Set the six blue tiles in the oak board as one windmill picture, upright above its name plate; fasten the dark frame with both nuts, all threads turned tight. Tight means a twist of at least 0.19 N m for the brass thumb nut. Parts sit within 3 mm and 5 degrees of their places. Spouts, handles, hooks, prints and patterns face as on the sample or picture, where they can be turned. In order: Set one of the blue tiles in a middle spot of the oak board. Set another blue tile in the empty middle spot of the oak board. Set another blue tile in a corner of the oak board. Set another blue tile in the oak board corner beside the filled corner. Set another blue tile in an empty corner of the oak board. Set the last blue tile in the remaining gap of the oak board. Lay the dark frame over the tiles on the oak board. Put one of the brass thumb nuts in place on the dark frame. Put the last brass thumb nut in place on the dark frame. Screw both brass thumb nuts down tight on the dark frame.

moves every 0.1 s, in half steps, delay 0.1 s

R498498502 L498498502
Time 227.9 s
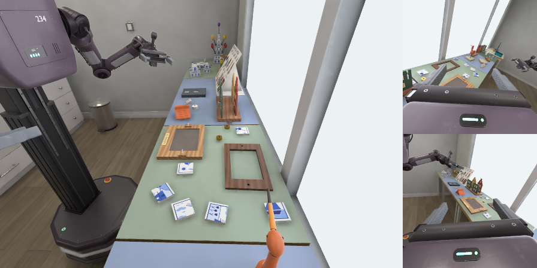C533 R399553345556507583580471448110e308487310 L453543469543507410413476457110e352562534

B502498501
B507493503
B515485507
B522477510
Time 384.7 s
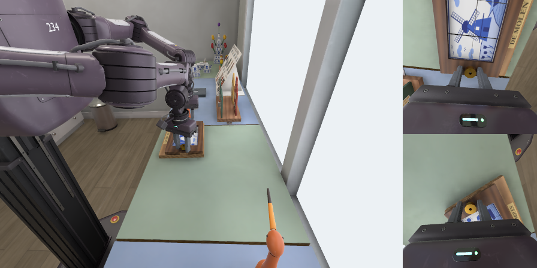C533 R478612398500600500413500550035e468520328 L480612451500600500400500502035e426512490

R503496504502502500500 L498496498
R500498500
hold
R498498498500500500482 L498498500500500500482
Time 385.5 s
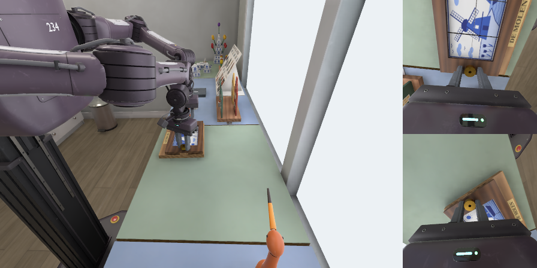C533 R479611399500600500414500551026e467520330 L480611452500600500400500502030e425512490

hold
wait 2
R498498498500508500500 L499498496500508500500
R498498498500514500500 L500498498500514500500
R498498498500516500500 L498498498500516500500
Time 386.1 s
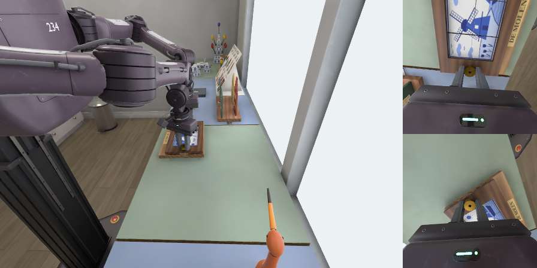C533 R479611399500600500415500552026e467521330 L480611452500600500400500504026e425512490

R500498498500516498500 L496498499500516500500
R499498496500512498500 L495498497500512500500
hold
hold
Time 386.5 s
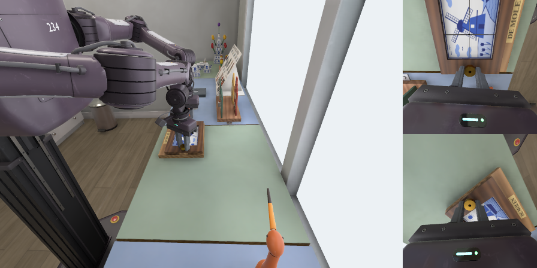C533 R479611399500600500420500560026e467521330 L480611452500600500401500513026e425512490

R500498498500504500524 L495498497500504500524
hold
hold
hold
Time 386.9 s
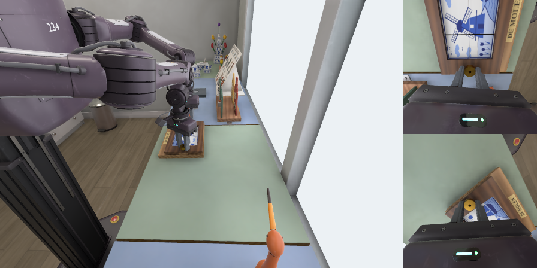C533 R479611399500600500421500561026e467521330 L480611452500600500401500514030e425512490

hold
hold
L498498500
R498490498 L498490500
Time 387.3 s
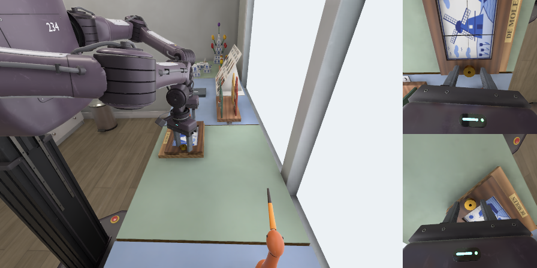C533 R479611399500600500421500561050e467521330 L480611451500600500401500515050e425512490

R498478498e502478502 L498478498
R497460496e506454499 L498458498
R495444495e506440499 L496442501
R485436486e506430491 L486436511e494494501
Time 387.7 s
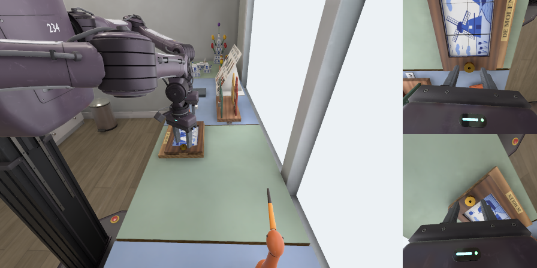C533 R479605399500600500421500562050e468516329 L480605452500600500401500515050e423511491

R476440478e507430480 L477442520e467486508
R475460476e504446479 L475460521
R480478479e500464490 L479478516
R488492488e499480496 L489490508
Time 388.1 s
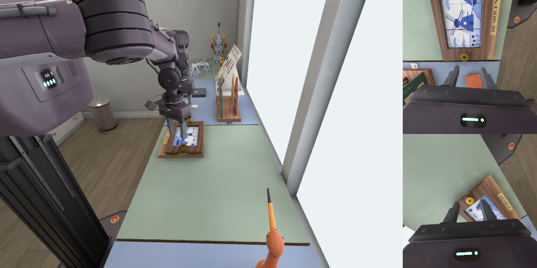C533 R475595395501600500421500562050e469502326 L475595456500600500401500515050e416509493

hold
L500500498
hold
hold
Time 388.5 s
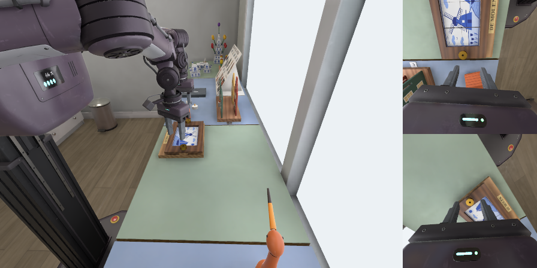C533 R474594394500600500421500562050e469499325 L475594457500600500401500515050e414508493

R496498499
hold
hold
hold
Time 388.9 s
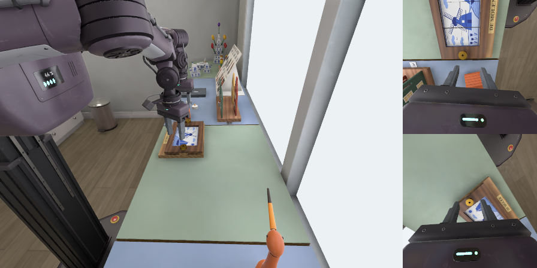C533 R474594394500600500421500562050e469499325 L475594457500600500401500515050e414508493

hold
hold
hold
hold
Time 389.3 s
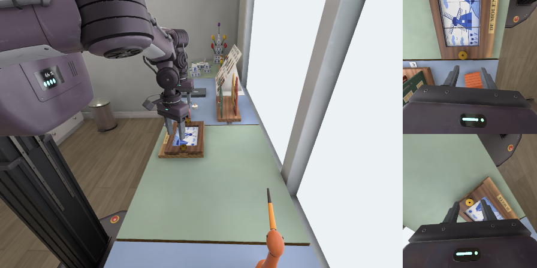C533 R474594394500600500421500562050e469499325 L475594457500600500401500515050e414508493

L498498498
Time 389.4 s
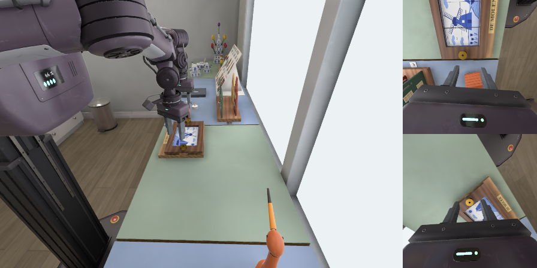C533 R474594394500600500421500562050e469499325 L475594457500600500401500515050e414508493

done
